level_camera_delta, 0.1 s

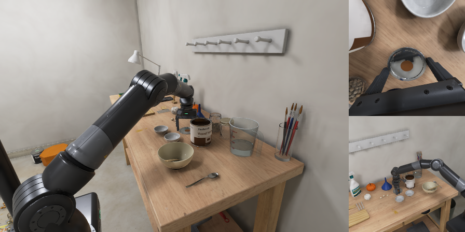R 51 460 950, 0 100 0, -98 0 19, 102. Camera 472, -2 37 93, 100 6 0

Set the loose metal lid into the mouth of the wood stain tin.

R500494500500500500490
